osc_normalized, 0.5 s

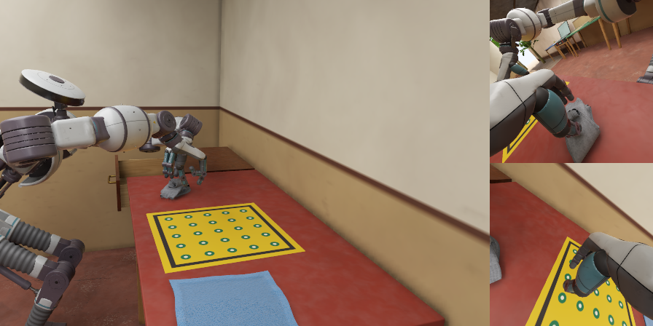R 721 -292 927, 0 0 -100, 99 15 0, 17, tips 21 31 153, 23 84 155, 8 54 93. L 646 -42 884, -9 -20 -98, 42 88 -22, 58, tips 21 -19 153, 30 -97 155, 6 -97 155. Base. Camera 655 -1689 1379, 18 95 -26, 98 -18 4

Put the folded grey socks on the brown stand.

[0.000, 0.000, 0.000, 0.000, 0.000, 0.000, 0.71, 0.000, 0.000, 0.000, 0.000, 0.000, 0.000, 0.000, 0.000, 0.000, 0.031, 0.010, -0.088, 0.079, -0.041, -0.002, 0.29, 0.001, -0.021, 0.000, 0.000, 0.040, 0.000, 0.000, 0.045, 0.000, 0.000, 0.000, 0.000]
